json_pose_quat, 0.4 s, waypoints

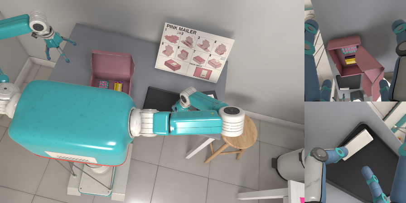R 247 -466 80, 1 -1 -100, 14 99 -1, 34, tips 0 -24 123, 92 0 112, 0 24 123, -96 0 108. L 393 197 285, 6 -19 -98, 78 63 -7, 126, tips 0 72 123, 73 0 123, 0 -73 123, -73 0 123. Base. Camera -271 -241 1256, 43 -5 -90, 11 -99 10
{"right": {"position": [0.247, -0.466, 0.080], "rotation": [0.006, 0.072, 0.997, -0.003], "gripper": 0.034, "thumb": [0.000, -0.024, 0.123], "index": [0.092, 0.000, 0.112], "middle": [0.000, 0.024, 0.123], "ring": [-0.096, 0.000, 0.108]}, "left": {"position": [0.393, 0.197, 0.285], "rotation": [0.067, 0.426, 0.899, -0.072], "gripper": 0.126, "thumb": [0.000, 0.072, 0.123], "index": [0.073, 0.000, 0.123], "middle": [0.000, -0.073, 0.123], "ring": [-0.073, 0.000, 0.123]}, "base": [0.000, 0.000, 0.000]}

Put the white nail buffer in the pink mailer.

{"right": {"position": [0.230, -0.460, 0.025], "rotation": [0.005, 0.128, 0.992, -0.003], "thumb": [0.000, -0.023, 0.122], "index": [0.094, 0.000, 0.110], "ring": [-0.096, 0.000, 0.109]}, "left": {"index": [0.072, 0.000, 0.123], "middle": [0.000, -0.072, 0.123], "ring": [-0.072, 0.000, 0.123]}}
